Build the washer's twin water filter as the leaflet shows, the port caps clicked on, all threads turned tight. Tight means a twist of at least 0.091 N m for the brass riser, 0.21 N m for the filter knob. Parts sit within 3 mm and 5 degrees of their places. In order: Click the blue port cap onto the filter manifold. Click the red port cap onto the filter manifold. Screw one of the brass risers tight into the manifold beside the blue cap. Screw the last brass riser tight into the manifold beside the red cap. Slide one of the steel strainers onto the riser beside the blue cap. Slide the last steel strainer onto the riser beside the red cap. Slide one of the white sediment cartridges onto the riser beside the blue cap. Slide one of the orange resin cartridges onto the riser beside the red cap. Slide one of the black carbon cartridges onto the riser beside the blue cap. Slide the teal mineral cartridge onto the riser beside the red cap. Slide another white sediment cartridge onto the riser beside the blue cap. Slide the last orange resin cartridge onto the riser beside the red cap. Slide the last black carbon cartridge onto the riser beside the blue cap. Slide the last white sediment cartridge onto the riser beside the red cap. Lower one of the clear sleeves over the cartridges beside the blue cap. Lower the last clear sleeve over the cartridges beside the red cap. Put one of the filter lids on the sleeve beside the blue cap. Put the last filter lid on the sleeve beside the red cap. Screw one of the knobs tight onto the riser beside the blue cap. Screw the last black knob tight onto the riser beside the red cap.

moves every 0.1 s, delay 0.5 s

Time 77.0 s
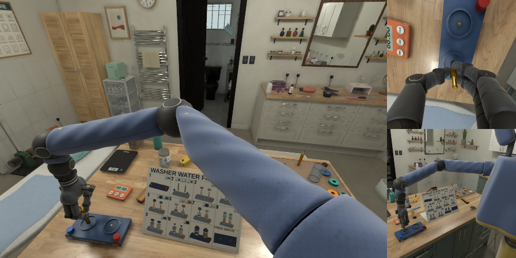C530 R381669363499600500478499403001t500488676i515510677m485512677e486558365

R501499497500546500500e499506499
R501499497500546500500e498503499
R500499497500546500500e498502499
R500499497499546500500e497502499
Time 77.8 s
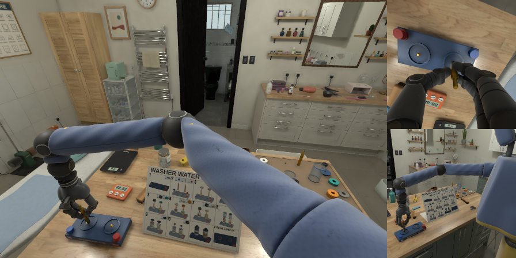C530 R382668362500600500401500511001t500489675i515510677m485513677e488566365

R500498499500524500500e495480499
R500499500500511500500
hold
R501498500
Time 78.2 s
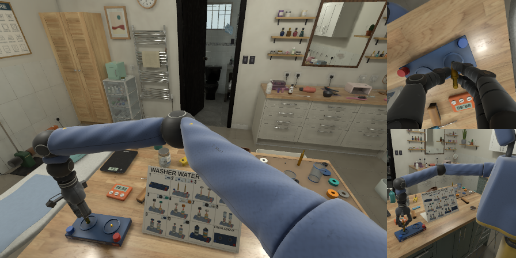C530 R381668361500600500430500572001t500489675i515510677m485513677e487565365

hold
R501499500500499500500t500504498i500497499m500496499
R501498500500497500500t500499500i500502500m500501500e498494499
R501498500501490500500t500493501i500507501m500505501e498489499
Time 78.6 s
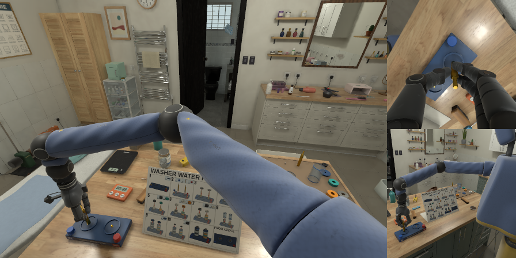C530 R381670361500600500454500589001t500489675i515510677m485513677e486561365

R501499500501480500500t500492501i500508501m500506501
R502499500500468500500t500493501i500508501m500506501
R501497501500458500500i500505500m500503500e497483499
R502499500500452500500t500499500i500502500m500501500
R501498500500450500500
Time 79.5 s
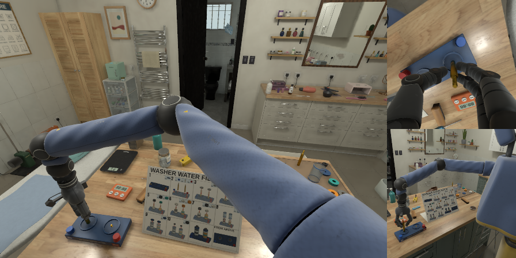C530 R382667361500600500413500550018t500479677i515520678m485519678e485549364

R499498501500449500500
R499499500500449500500e490479491
R498498500501449501500
R498498500501448501500
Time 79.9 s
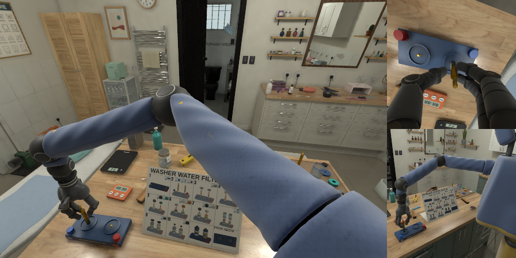C530 R382670362500600500403500476017t500480677i515519678m485519678e482543363

R498499499500448500500e486479486
R498498499500447500500
R498498498501448500500
R498498498501448500500
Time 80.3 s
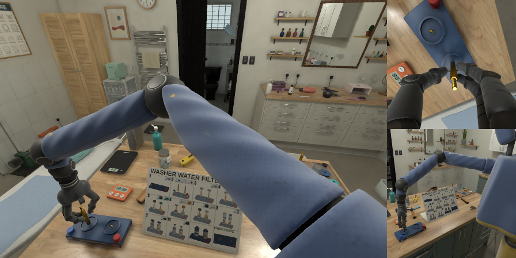C530 R381670363500600500448500415017t500480677i515519678m485519678e478533359

R498498498500449500500e484481482
R499499498500452500500
R500499497500456501500e495497494
R500498497500458501500e500503500
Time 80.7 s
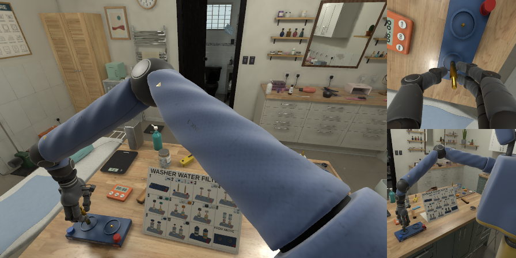C530 R380670363500600500525500403017t500480677i515519678m485519678e473522352

R501499498500459500500e500504501
R500498498500459500500e501505503
R500499497500459500500e500503501
R500499497501458501500e499502500
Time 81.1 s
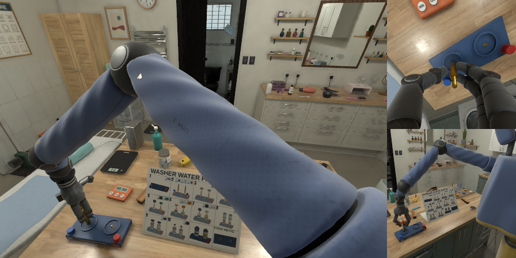C530 R380670363501600500585500447017t500480677i515519678m485519678e468516346

R501498497501458501500e502505503
R502498498500458500500e500503501
R502499498500458500500e499502500
R502499498500458500500e499502500
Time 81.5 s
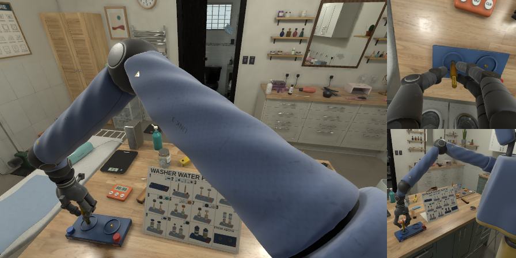C530 R379669362500600500600500508017t500480677i515519678m485519678e468515346

R502499497500459500500t500501500m500499500e498501500
R502498498501462500500t500505500i500495500m500495500e500502501
R502499499501467500500e503507505
R502499499500478500500t500505500i500495500m500495500
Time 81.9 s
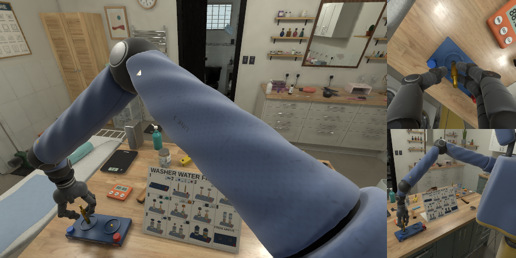C530 R380669362500600500575500566017t500480677i515519678m485519678e468514346

R501498500500491500500t500505500i500500499m500495500
R500499498t500505500i500501500m500500499
Rt500505500m500501500
R500499499500508500500t500502499i500497500m500497499
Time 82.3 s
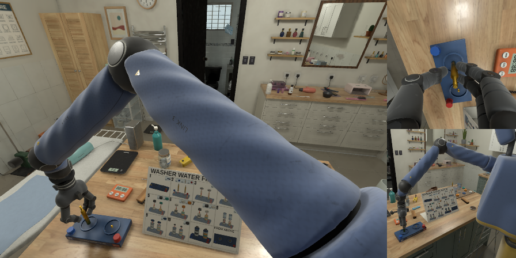C530 R380669361500600500524500597012t500482677i515517678m485517678e469515347

R500499500500520500500t500504497i500495498m500494498
R499499500500533500500t500506496i500493497m500491497
R498499500500545500500t500506497i500495498m500494498
R499498501500551500500m500495498
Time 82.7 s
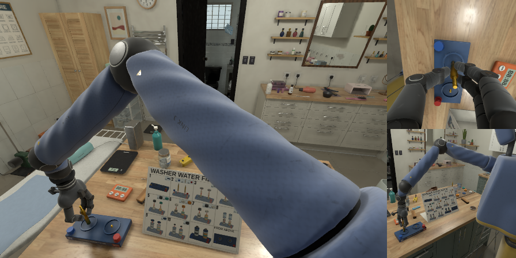C530 R381670361500600500511500599005t500487677i515516678m485515678e468515346

R499498501500552500500i500495499
R499498501500553500500
R500498501500553500500
R501499501500552500500
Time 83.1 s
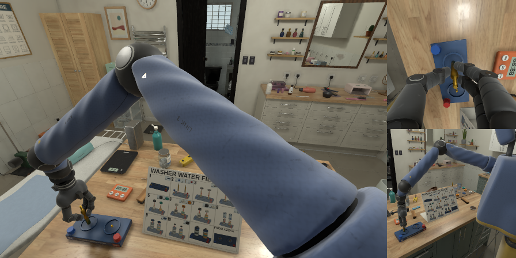C530 R380670361500600500547500588002t500488676i515514677m485512677e472521351

R501499501500552500500
R502499501500553500500
R502499501500553500500
R503499500499552500500
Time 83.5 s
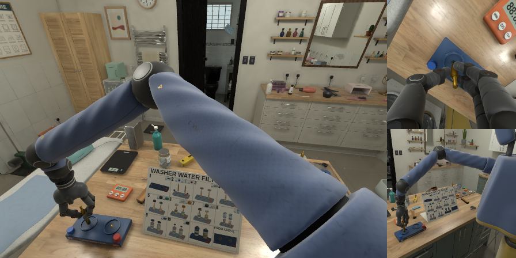C530 R379670362500600500596500527001t500488676i515513678m485511677e477532357

R503499500499551500500
R503499500500550499500
R503499499500550499500e502518501
R503499498500549500500
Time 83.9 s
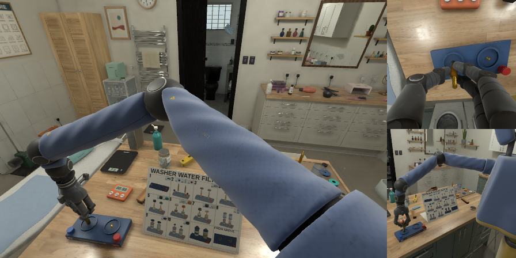C530 R379670363500600500586500449001t500488676i515512678m485511677e481544362

R503499498500549500500
R503499498499548500500
R503499497499547500500e502516500
R503499497500548499500
